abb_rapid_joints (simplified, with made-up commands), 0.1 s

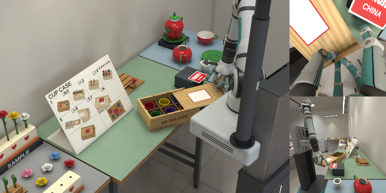R joints 47 37 117 14 30 53, 389 -307 87, 6 11 -99, -37 -92 -12, 10, tips 0 -14 145, 90 -29 145, 7 10 145, -7 10 146, -90 -29 145. Torso joints 753. Base. Camera -713 1315 1435, 58 -57 -59, -70 -71 -1
MoveAbsJ [46.7,36.6,116.7,13.6,29.7,53.4], v10, fine, tool0;
g_MoveTo 9.8;
Set_thumb [0.0,-14.0,145.4];
Set_index [89.6,-29.2,145.0];
Set_middle [7.3,10.1,144.6];
Set_ring [-7.3,9.8,145.5];
Set_little [-90.1,-29.1,145.2];
Set_torso [753.2];
Set_base [0.0,0.0,0.0];

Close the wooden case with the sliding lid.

MoveAbsJ [42.9,35.5,119.0,15.5,28.2,55.4], v200, fine, tool0;
g_MoveTo 12.7;
Set_thumb [-2.0,13.2,124.4];
Set_index [89.2,-29.2,145.1];
Set_middle [11.2,-7.8,136.6];
Set_ring [-6.3,-14.2,131.5];
Set_little [-90.1,-29.0,145.2];
Set_base [0.1,-0.2,0.0];
